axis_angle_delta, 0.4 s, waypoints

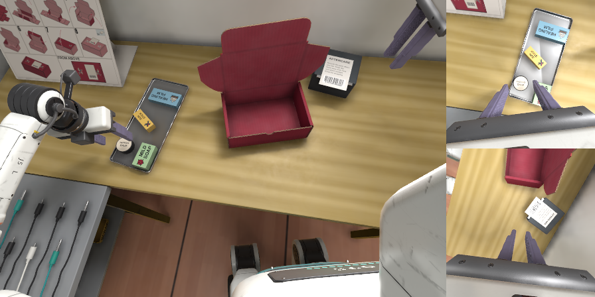R 552 -258 203, 2 0 -100, 100 3 2, 26. L 493 457 75, 20 0 -98, 3 -100 1, 67. Base. Camera 185 133 643, 39 4 -92, -8 -99 -8

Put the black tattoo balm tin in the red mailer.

right position: 0.0 0.0 -0.1; rotation: -0.70 0.48 0.52 0.4
left position: 0.2 0.0 -1.8; rotation: 0.95 0.11 0.30 0.4
base: 0.0 0.0 0.0
